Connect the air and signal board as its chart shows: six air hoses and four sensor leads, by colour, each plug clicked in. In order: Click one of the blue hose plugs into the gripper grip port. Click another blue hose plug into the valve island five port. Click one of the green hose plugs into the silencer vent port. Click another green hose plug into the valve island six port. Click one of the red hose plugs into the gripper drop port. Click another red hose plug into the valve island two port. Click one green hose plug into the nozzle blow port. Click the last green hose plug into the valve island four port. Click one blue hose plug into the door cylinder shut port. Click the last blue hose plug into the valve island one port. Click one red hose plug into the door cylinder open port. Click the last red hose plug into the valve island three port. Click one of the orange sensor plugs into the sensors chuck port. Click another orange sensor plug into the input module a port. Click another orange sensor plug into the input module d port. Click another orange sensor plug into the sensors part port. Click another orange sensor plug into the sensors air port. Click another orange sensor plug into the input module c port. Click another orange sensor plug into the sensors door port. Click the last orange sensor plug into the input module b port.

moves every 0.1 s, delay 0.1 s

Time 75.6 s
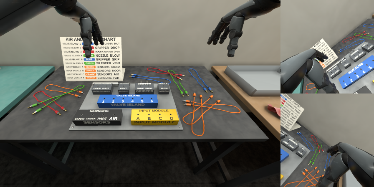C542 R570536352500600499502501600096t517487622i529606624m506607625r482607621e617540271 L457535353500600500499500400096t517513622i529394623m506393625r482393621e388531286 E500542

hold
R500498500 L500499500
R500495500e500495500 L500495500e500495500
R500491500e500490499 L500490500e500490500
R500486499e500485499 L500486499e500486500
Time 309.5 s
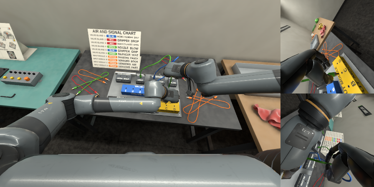C557 R541616354524584549410500544000t516536607i525553608m506545564r486543556e615530277 L538643332503593537400501504029t516476623i526431625m506430624r485430621e427595299 E500557

hold
hold
L500500500
hold
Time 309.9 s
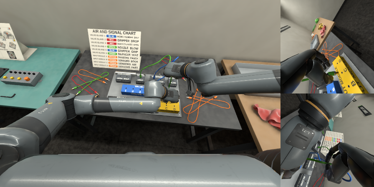C557 R541616354524584549410500544000t516536607i525553608m506545564r486543556e615530277 L538643332503593537400501504029t516476623i526431625m506430624r485430621e426595299 E500557

hold
hold
hold
hold
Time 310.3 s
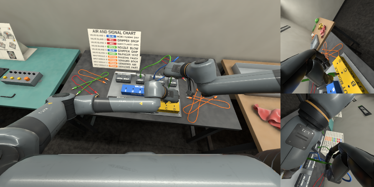C557 R541616354524584549410500544000t516536607i525553608m506545564r486543556e615530277 L538643332503593537400501504029t516476623i526431625m506430624r485430621e426595299 E500557

hold
hold
hold
hold
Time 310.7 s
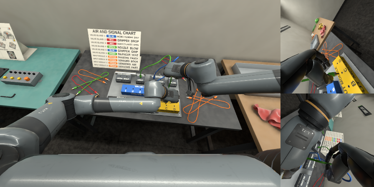C557 R541616354524584549410500544000t516536607i525553608m506545564r486543556e615530277 L538643332503593537400501504029t516476623i526431625m506430624r485430621e426595299 E500557

L499504502
L499508505
L499510506500500501500
L499510506
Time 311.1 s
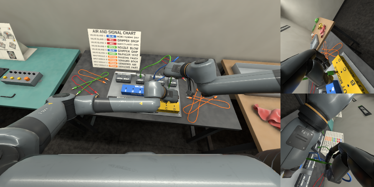C557 R541616354524584549410500544000t516536607i524553608m506545564r486543556e615530277 L538645333503593537400501504029t516476623i526431625m506430624r485430621e427595299 E500557

L499508505
L500506503
hold
hold
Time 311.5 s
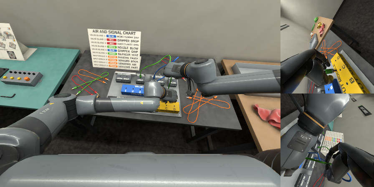C557 R541616354524584549410500544000t516536607i525553608m506545564r486543556e615530277 L538648335502593537400500504029t516476623i526431625m506430624r485430621e427596299 E500557

hold
hold
hold
hold
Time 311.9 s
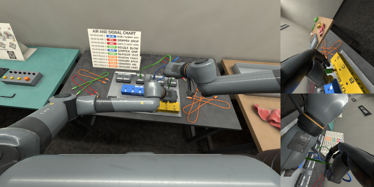C557 R541616354524584549410500544000t516536607i525553608m506545564r486543556e615530277 L538649335502593537400501504029t516476623i526431625m506430624r485430621e427596299 E500557

Lt500498500i500503500m500502500r500502500
Lt500496500i500505500m500504500r500504500
Lt500496500m500504500r500504500
Lt500496500i500505500m500504500r500504500
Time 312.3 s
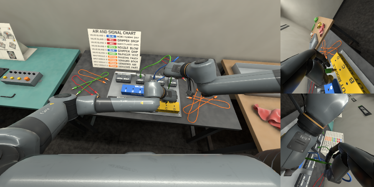C557 R541616354524584549410500544000t516536607i525553608m506545564r486543556e615530277 L538649335502593537400501504025t517474623i525433625m506432624r486432621e427596299 E500557

Lt500496500i500505500m500504500r500504500
Lt500496500i500505500m500504500r500504500
Lt500496500i499506500m500504500r500504500
Lt500496500i499506500m500504500r500505500
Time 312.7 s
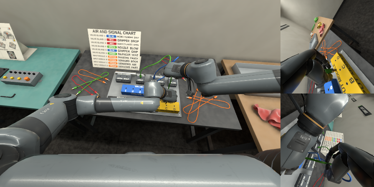C557 R541616354524584549410500544000t516536607i525553608m506545564r486543556e615530277 L538649335502593537400501504015t517470623i525439625m506437624r486437621e427596299 E500557

Lt500501500i500502500m500504500
Li500500499m500504500r500505500
Lm500504500r500505500
Lm500505501r500505500
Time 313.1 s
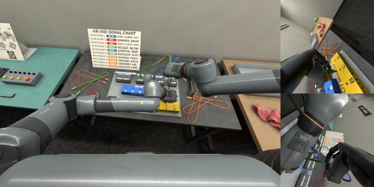C557 R541616354524584549410500544000t516536607i525553608m506545564r486543556e615530277 L538649335502593537400501504012t516470624i525442625m506442624r486442621e427596299 E500557

Lm500505500r500505500
Lt501491498i500503499m500501499r500502500
Lt502479494i499510497m500503497
Lt502476492i499511496m500504497
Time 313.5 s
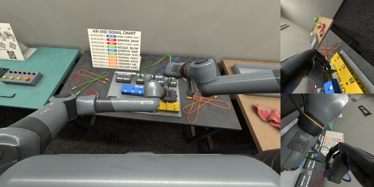C557 R541616354524584549410500544000t516536607i525553608m506545564r486543556e615530277 L538649335502593537400501504010t517470624i525442624m506445625r487448621e427596299 E500557

Lt503476491i499514495m500507496
Lt504477491i499515494m500509496
Lt504476490i499517493m500510495r500502500
hold
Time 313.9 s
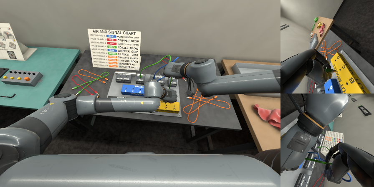C557 R541616354524584549410500544000t516536607i525553608m506545564r486543556e615530277 L538649335502593537400501504006t516465623i525441625m506444625r487447621e427596299 E500557

hold
hold
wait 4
Lt502488496i499509497m500505498
Lt500501500i500501500m500501500
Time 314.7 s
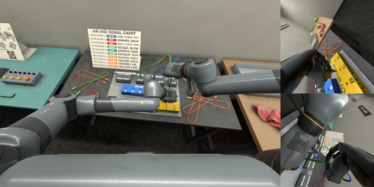C557 R541616354524584549410500544000t516536607i525553608m506545564r486543556e615530277 L538649335502593537400501504006t516465623i525442625m506444625r487449621e427596299 E500557

Li500499500m500499500r500499500
Lt500501500i500498500m500498500r500498500
Lt500501500i500497500m500497500r500497500
Lt500502500i500497500m500497500r500496500
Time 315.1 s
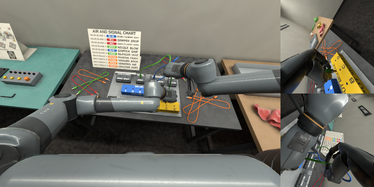C557 R541616354524584549410500544000t516536607i525553608m506545564r486543556e615530277 L538649335502593537400501504010t515468623i525440625m506442625r487448621e427596299 E500557

Lt501505500i501494500m500492499r499492500
Li500496500m500494500r499489500
Lt501502501m500496500
Lr499494500
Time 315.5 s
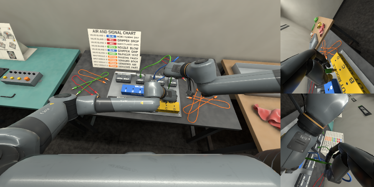C557 R541616354524584549410500544000t516536607i524553608m506545564r486543556e615530277 L538649335502593537400501504021t516472623i525434625m506435625r486439621e427596299 E500557

hold
hold
L500499499
L500498498
L499498498
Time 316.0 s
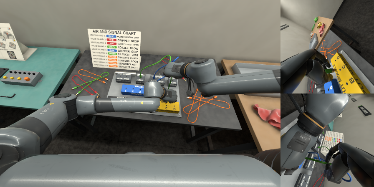C557 R541616354524584549410500544000t516536607i525553608m506545564r486543556e615530277 L538648335502593537400501504020t516472624i525434625m506435625r486435621e427596299 E500557

hold
L500500499
hold
hold
Lt501493500i499505500m500506500r500505500
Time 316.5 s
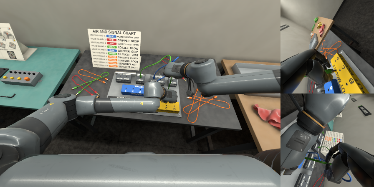C557 R541616354524584549410500544000t516536607i525553608m506545564r486543556e615530277 L538648335502593537400501504020t516472624i525434625m506435625r486435621e427596299 E500557

hold
Lt500493500i499506500m500506500
Li499506500m500501500r500505500
Lt500499499i499506499r500505500
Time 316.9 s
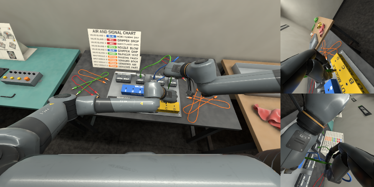C557 R541616354524584549410500544000t516536607i525553608m506545564r486543556e615530277 L538648335502593537400501504010t517466624i525440625m506439625r486439621e427596299 E500557

Li500505500
Lt502483494i499507497m500507497r500505500
Lt504469488i499513494m500510496
Lt504469488i499514494
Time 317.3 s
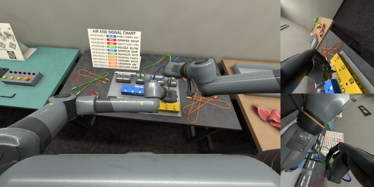C557 R541616354524584549410500544000t516536607i525553608m506545564r486543556e615530277 L538648335502593537400501504007t517465624i524443625m506440625r487445621e427596299 E500557

Lt504472488i499513494m500510495
Lt504474489m500512495
Lt504475489m500513494
hold
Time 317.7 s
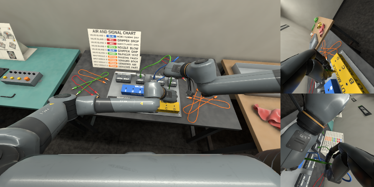C557 R541616354524584549410500544000t516536607i525553608m506545564r486543556e615530277 L538648335502593537400501504004t516462623i524444624m506438625r487447621e427596299 E500557

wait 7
Lt502487496i500506498m500507498
Lt500501500i500501500m500501500
Li500499500m500499500r500499500
Lt500501500i500498500m500498500r500498500
